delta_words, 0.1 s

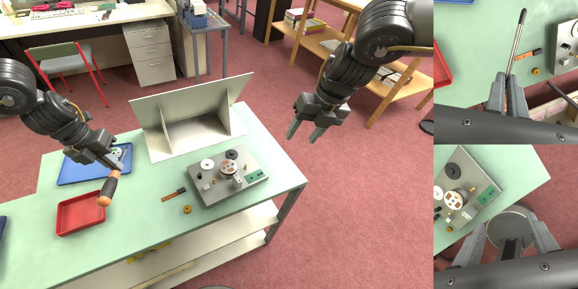R 228 414 389, -17 99 1, 98 17 -4, 57. L -280 488 340, 36 93 -1, 93 -36 3, 5. Base. Camera 649, 0 76 66, 100 0 0

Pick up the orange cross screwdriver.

R left 45 up 28 near 25 tipleft 9 close 7 L right 62 up 18 near 22 tipnear 11 ccw 22 tipright 7 close 5 B500500500
